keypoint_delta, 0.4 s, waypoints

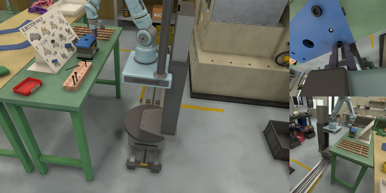R -335 651 1481, -1 100 0, 42 1 91, 15. Base. Camera 1597, 3 63 78, 100 -4 0

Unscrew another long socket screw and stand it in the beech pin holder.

R479500509500500500499500500 B500499500
